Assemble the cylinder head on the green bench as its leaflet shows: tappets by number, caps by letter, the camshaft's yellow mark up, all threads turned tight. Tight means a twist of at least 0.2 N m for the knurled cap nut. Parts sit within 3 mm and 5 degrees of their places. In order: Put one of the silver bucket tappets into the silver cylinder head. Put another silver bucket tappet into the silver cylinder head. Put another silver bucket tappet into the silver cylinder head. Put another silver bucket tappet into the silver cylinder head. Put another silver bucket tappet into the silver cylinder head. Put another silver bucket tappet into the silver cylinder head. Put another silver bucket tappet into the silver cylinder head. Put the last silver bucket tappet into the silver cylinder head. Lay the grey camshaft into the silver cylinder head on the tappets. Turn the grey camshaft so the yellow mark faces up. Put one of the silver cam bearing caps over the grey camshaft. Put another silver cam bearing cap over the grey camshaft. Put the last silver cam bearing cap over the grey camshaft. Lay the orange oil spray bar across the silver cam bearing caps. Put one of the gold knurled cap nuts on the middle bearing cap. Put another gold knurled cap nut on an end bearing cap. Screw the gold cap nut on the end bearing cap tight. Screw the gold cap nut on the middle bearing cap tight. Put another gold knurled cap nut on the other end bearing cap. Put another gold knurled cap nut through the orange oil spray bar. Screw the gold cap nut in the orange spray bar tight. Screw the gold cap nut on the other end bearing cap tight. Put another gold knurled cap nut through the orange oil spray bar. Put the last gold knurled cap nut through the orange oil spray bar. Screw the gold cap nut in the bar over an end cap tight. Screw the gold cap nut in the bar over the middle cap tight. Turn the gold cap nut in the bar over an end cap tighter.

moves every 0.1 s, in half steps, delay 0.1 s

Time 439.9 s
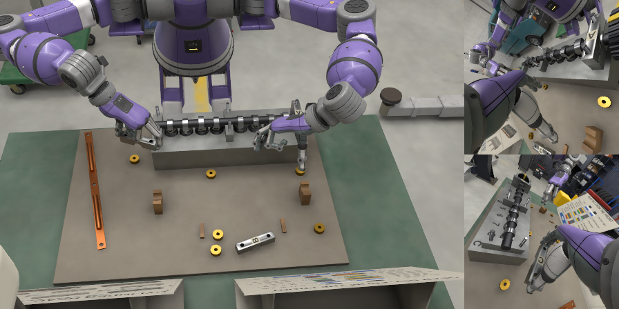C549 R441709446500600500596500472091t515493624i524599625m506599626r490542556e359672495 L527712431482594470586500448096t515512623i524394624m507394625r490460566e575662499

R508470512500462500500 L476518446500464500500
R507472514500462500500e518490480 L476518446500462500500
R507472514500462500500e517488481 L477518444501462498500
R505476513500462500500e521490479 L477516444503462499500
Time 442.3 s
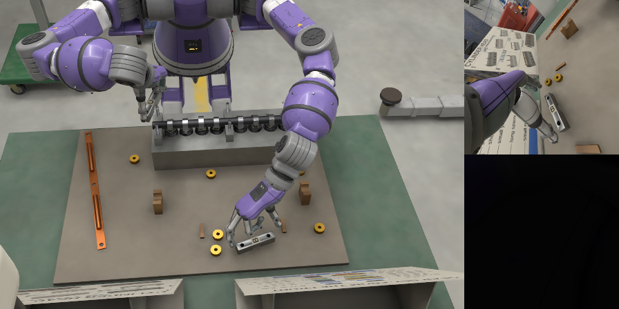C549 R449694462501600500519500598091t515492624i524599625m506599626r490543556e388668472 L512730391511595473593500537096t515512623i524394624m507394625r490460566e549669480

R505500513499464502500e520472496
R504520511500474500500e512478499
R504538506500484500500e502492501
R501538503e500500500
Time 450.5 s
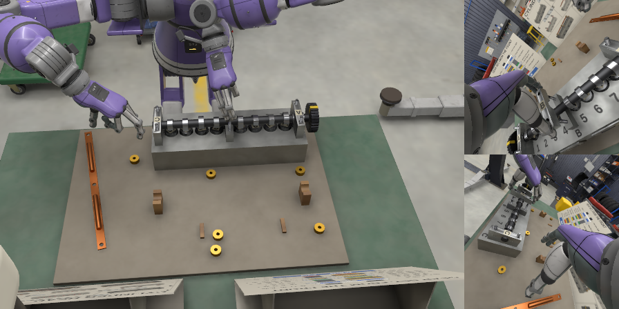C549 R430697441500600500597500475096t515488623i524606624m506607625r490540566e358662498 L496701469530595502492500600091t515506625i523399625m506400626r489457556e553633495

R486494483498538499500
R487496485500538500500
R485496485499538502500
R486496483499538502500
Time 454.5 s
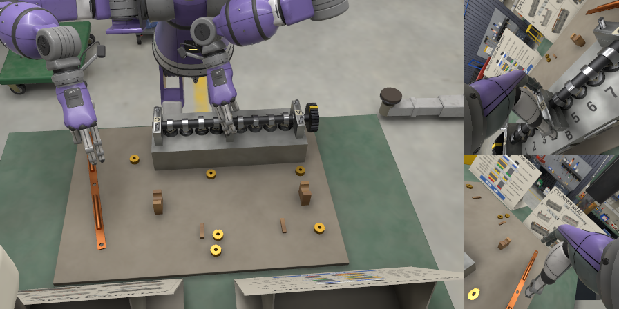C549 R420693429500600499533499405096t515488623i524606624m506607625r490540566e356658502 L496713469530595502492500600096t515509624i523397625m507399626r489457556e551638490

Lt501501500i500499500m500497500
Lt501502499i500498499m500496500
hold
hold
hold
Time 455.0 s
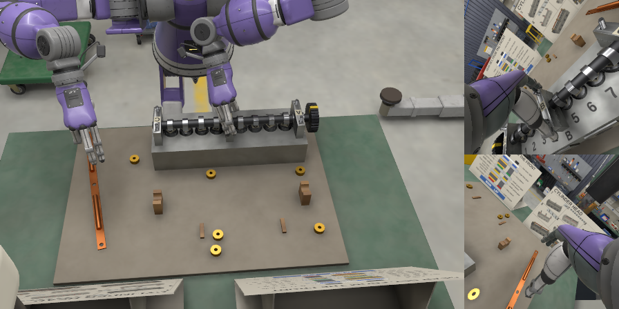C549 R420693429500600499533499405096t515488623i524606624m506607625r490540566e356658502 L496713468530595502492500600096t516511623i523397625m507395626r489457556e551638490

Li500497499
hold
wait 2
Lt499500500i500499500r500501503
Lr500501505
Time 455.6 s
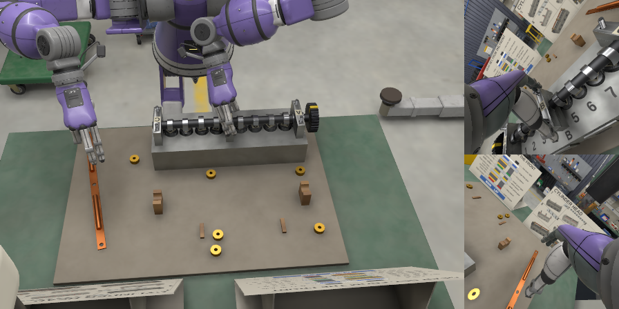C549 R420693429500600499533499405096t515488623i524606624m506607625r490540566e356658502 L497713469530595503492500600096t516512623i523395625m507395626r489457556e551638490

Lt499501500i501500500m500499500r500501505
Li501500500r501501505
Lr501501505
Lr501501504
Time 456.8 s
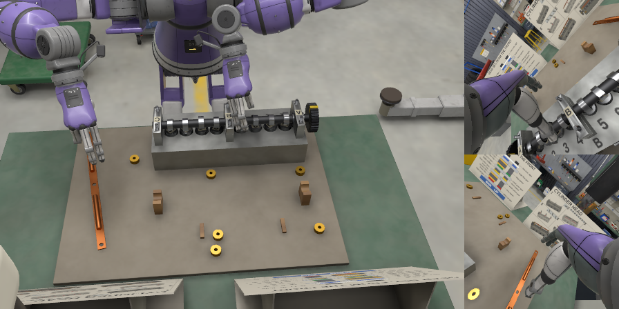C549 R420693429500600499533499405096t515488623i524606624m506607625r490540566e356657502 L506701461522598500498500600096t515513623i524395624m507394626r491459565e568639503

L592476432501516518500e570556569
L593476430501518518500e551546558
L589478434501516518500
L573482445502512516500
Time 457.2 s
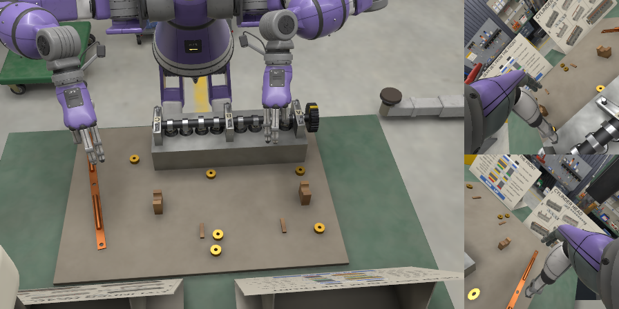C549 R420693429500600499533499405096t515488623i524606624m506607625r490540566e356658502 L525696447508600499510500599096t515513623i524395624m507394626r491459565e584651518

L552488462501510512500
L527492479
hold
L500500500498500499500
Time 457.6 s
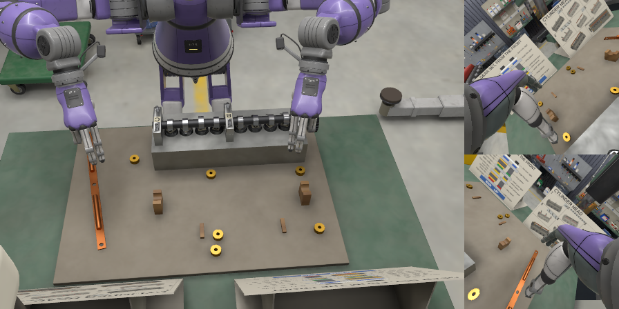C549 R420693429500600499533499405096t515488623i524606624m506607625r490540566e356658502 L537693438500600500518500598096t515513623i524395624m507394626r491459565e587655521

hold
hold
hold
hold
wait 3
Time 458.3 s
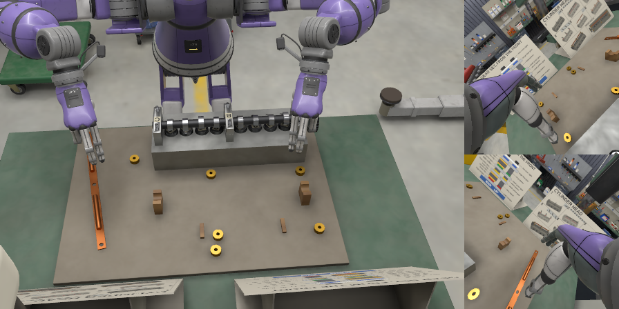C549 R420693429500600499533499405096t515488623i524606624m506607625r490540566e356658502 L537693438500600499518501598096t515513623i524395624m507394626r491459565e587655522

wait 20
Li499500500m499504500
Li496500500m498522496
Li494500499m498548480
Li493500499m500554458
Lm501536456
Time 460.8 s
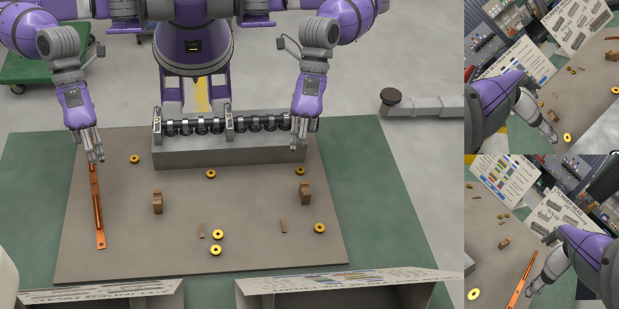C549 R420693429500600499533499405096t515488623i524606624m506607625r490540566e356658502 L537693438500600499518501598084t515513623i519396625m504432614r491459565e587655522

hold
Lm501503489
Lm501501496
hold
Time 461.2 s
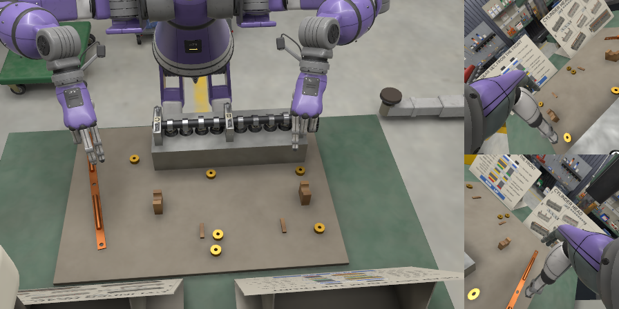C549 R420693429500600499533499405096t515488623i524606624m506607625r490540566e356658502 L537693438500600499518501598070t515513623i516399625m506456576r491459565e587655522

Ri499500500m500499500
Ri497500500m499485500
Ri494500499m498453485
Ri493500499m499445465
Ri494500499m501458453
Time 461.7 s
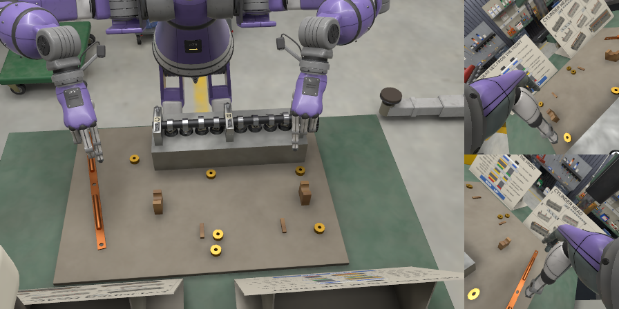C549 R420693429500600499533499405085t515488623i520604625m504572618r490540566e356658502 L537693438500600499518501598070t515513623i516399625m507456575r491459565e587655522

Rm502482465
Rm501495483
hold
hold
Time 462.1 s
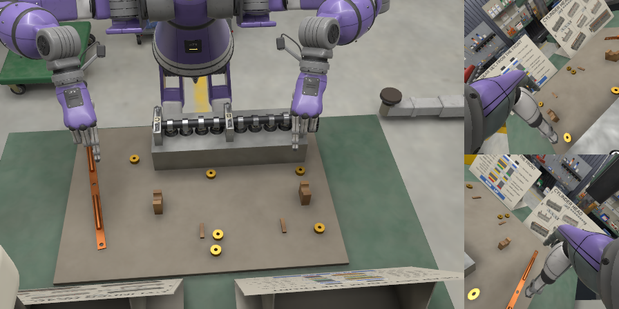C549 R420693429500600499533499405069t515488623i515602625m506544575r490540566e356658502 L537693438500600499518501598070t515513623i516399625m507456575r491459565e587655522

R498508505500492500500t500508502i500498501m500500499 L479506497500504500500t500497501i499502500
R493516510500484500500t500514501i500492500 L459514495500508500500t500492501i499508500
R488526517500476500500t500515499i500489500 L432522491500512500500t500489501i500510500e478490462
R486530522500472500500t500512494i500490496 L414528488500516500500t500489501i500507499e469484451
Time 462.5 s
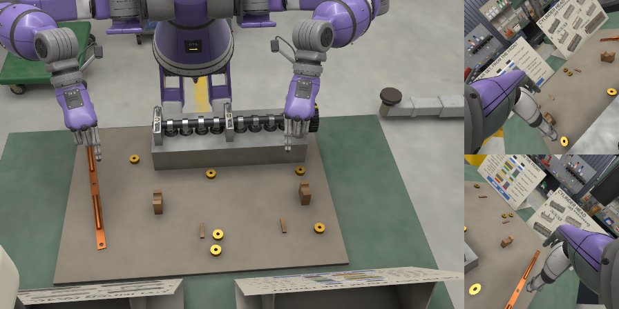C549 R419696430500600499540499408056t515498624i515595626m506544574r490540566e355659503 L531695437500600499521501598061t515507624i515405626m507456575r491459565e586655519

R484534526500468500500t500511488i500490489 L403534487500518500500t500490498i500508491e462484443
R484536526500466500500t500511485i501488483 L401534486500520500500t500489492i500511484
R484538526502466501500t501511488i501490486 L401534486500520500500t500488485i501510484
R484536526502464501500t501513493i501490493 L396532486499520502500t501490485i502509490
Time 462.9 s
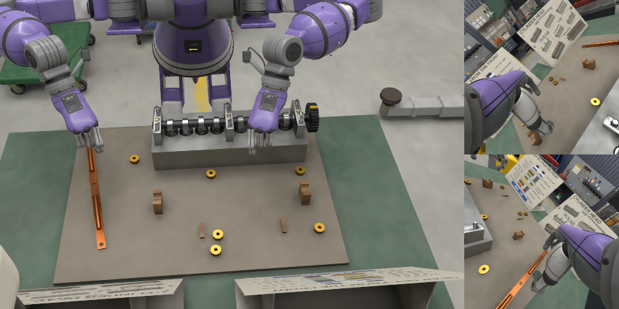C549 R416703435500600499560499420032t516514611i516579611m506544574r490540566e352664508 L511702434500600500534500594039t515492620i515420614m507456575r491459565e579652508

R484536526501464498500i501490498 L398532487499518502500t501490490i502510497e446500441
R484536526501466498500t500504499i500495500 L401532486499518502500t501488495i501509499e440500443
R484538526500466500500i500496500 L400534488500520500500e436506443
R484538526500464500500i500498500 L398536487500520500500t500497499e431514443
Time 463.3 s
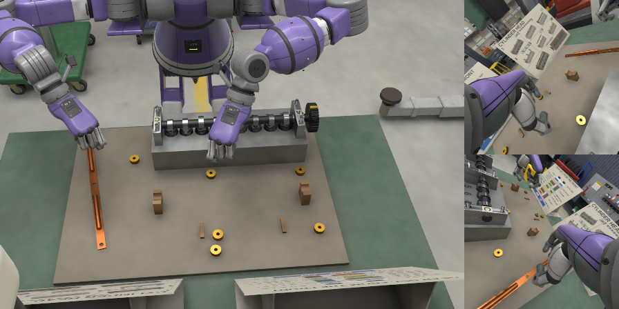C549 R413710441500600500578500437017t517524606i517569608m506543574r490540566e349668513 L490709431500600500546500589019t517478607i517431608m507456575r491459565e567652495

R484536526500464500500 L399532485499520502500e429514448
R484538526500464500500 L399534485499518502500t500501500e425518451
R484538526502466501500t501504499i501495498m500500499r500500499 L401534486499518502500e423520457
R484536526502466501500t500502500i500499500m500500501r500500501 L398532487497520501500t500498499i500504499m500500499e418520459
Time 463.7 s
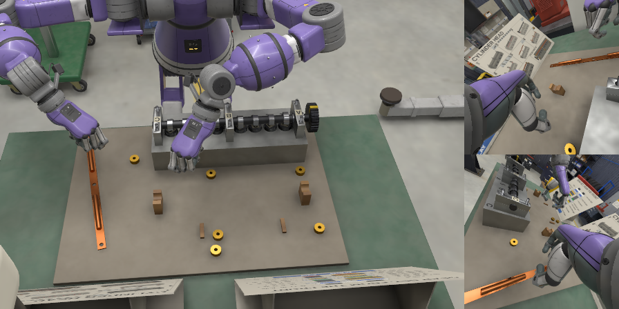C549 R409718446500600499591500459017t517523606i517567608m506543574r490540566e348670516 L469716428500600500558500581017t517477606i517432608m507456575r491459565e552655484

R484538526500466500500t501504499i501496499m500500499r500500499e500510500 L403536487498520499500t500498500i500501500e417528465
R484534526500464500500t500501501i499503501m500500501r500500501 L401532486498518499500t500497499i500503499e415530470
R486536527500464500500 L401532486499518502500t501499501i500498501e410532475
R486538527500464500500t500499501 L398536487499520502500
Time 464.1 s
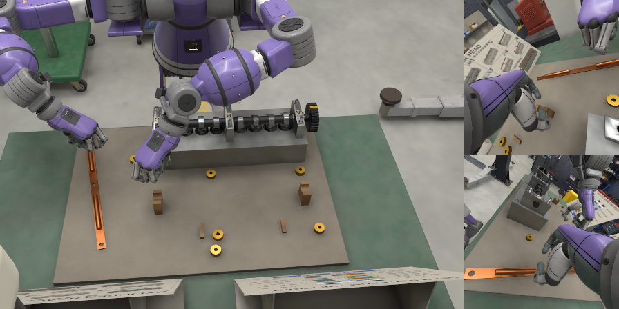C549 R406726451500600499599500483012t517527606i517566607m506543574r490540566e347672517 L448723426500600500569500572014t517474606i517434607m507456574r491459565e534660476

R485536524500466500500i500501500 L401532486499518502500
R485534524502468501500 L401534486499518502500m500500501
R487528520502474501500 L399532485497520501500e398572503
R492518514500482500500 L408530485498518499500e396572512
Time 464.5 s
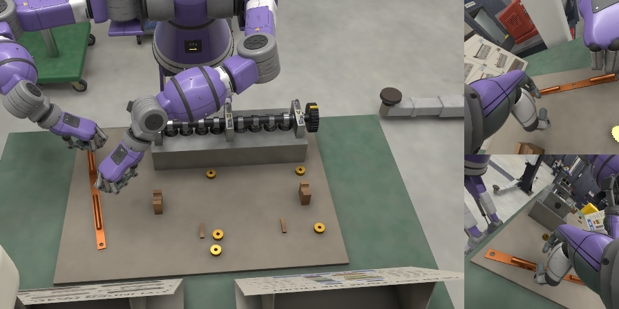C549 R403733457500600500600500507014t517526607i517568608m506543575r490540566e347674516 L427730423499600501578500562015t518474607i517432608m507456574r491459565e514669473

R497510507500490500500 L426528489500514500500
L447520492497510501500
L472508494
R500500500
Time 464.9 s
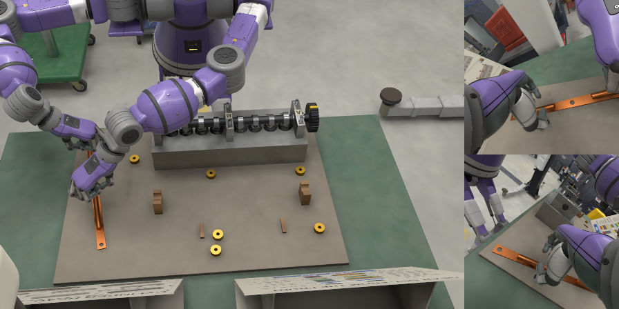C549 R402735458500600500599500513014t517526607i517568608m506543575r490540566e347674516 L413735421500600500584500554015t518474607i517432608m507456575r491459565e495681476

L501500498
L503500499500500500500
hold
hold
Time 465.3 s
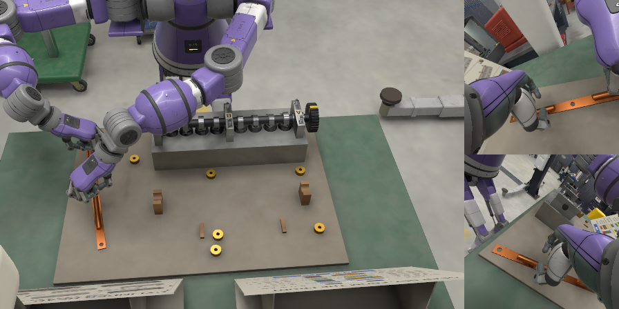C549 R402735458500600500599500513014t517526607i517568608m506543575r490540566e348674516 L413735420499600500584501554015t518474607i517432608m507456575r491459565e494681476

R500512500 L500512500
R500526500 L498526499
R500534500 L498534499
R500534500 L498534499
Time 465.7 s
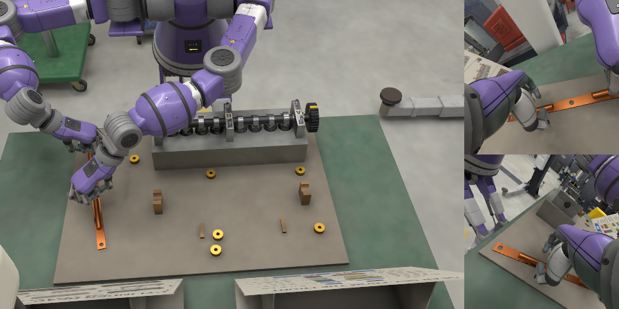C549 R402738458500600500599500513014t517526607i517568608m506543575r490540566e348675516 L413738420499600500584501554015t518474607i517432608m507456575r491459565e493682477

R500528500 L500528500
R500520500 L500522500
R500512500
L500504500
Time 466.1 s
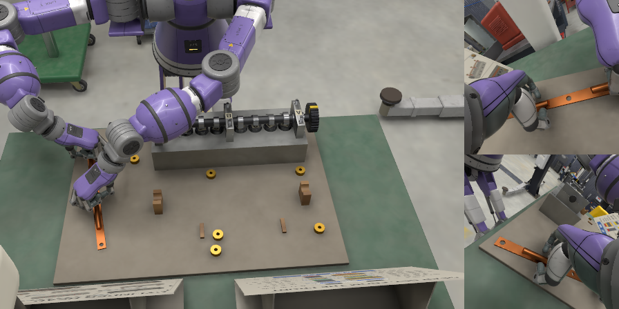C549 R402744458500600500599500513014t517526607i517568608m506543575r490540566e348676515 L413744420499600500584501554015t518474607i517432608m507456575r491459565e492686478

hold
Rt500503500i500497500 Lt500497500i500503500
Rt500505500i500495500 Lt500495500i500505500
Li500505500
Ri500495500 Li501504500
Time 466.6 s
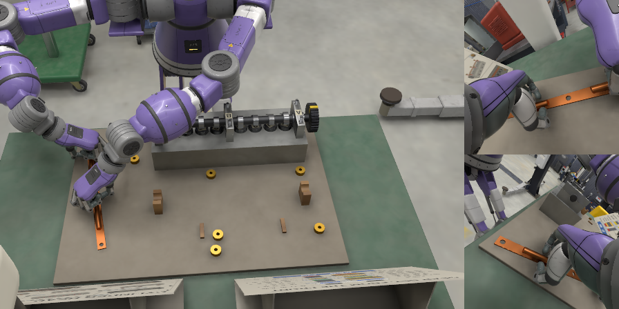C549 R402744458500600500599500513011t517529607i517565608m506543575r490540566e348676515 L413744420499600500584501554011t518472607i517435608m507456575r491459565e492686478

Ri500497500 Lt500498500
Rt500501500
Rt500499499i500498499 Lt500501499i500502499
Rt501504497i501494497m500500498r500500498 Lt501497497i501506497m500500498r500500499
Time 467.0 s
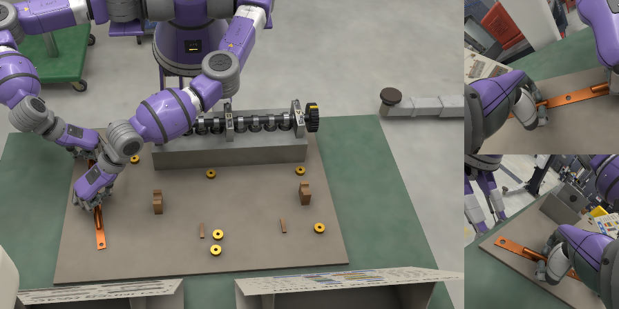C549 R402744458500600500599500513005t517532607i518561608m506543575r490540566e348676515 L413744420499600500584501554006t518468607i518439608m507456575r491459565e492686478

Rt500500499i500499500m500500499r500500499 Lt500500499i500501499m499500500r500500501
R500504500t501504499i501496499m500500498r500500498 L500504500t500496499i500503499m500500499r500500499
R500506500t500500502i500502501m500500501r500500501 L500506500t499499501i499498501m500500501r500500501
R500506500t500500501 L500506500
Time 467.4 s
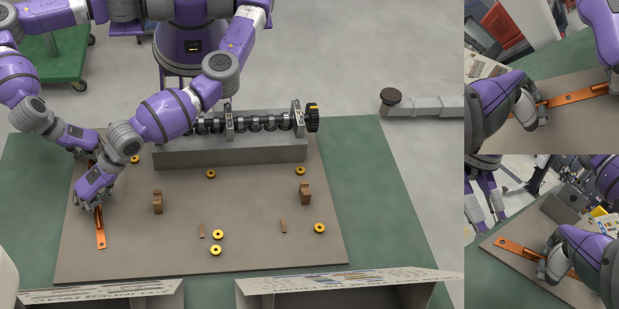C549 R402744458500600500599500513002t518534605i519558607m506543573r490540565e348676515 L413744420499600500584501554004t518467606i518441607m506456574r491459565e492686478

Rt500499501i499503501 L500504500t500500501i499497501
Li500499500
Ri500498501 Li500503500
Ri500496501 Li501505500
hold
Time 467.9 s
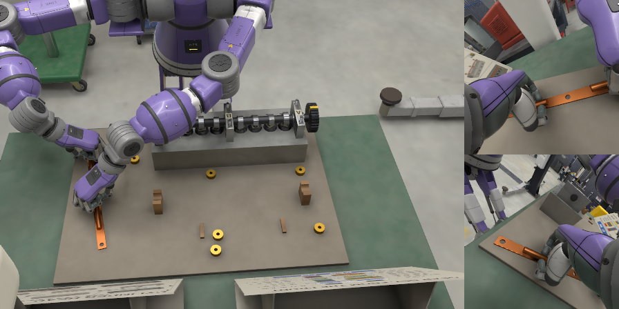C549 R402744458500600500599500513003t518533606i518559607m506543574r490540566e348676514 L413745420499600500584501554004t517467607i518440608m506456574r490459566e492687478

Ri500501500
Rt501507497i501496497m500500499r500500499 L500502500501500498500t501494497i501504497m500500499r500500499
Rt501513494i502491494m500500497r500500497 Lt502488494i502509494m500500497r500500497
Rt502516492i503487493 Lt502484491i502513491
